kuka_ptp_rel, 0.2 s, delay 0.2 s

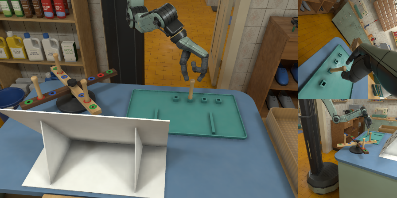R joints -5 18 97 26 -83 -67, 656 139 975, 29 -10 -95, 34 94 0, 17, tips 19 31 149, 20 82 150, 8 52 89, -13 48 79. Torso joints 751. Camera 1379 -249 1480, -76 21 -61, 27 96 0

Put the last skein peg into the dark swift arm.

PTP_REL {A1 0.00, A2 -0.36, A3 -1.07, A4 0.12, A5 1.27, A6 -0.65}
GRIP(16.6)
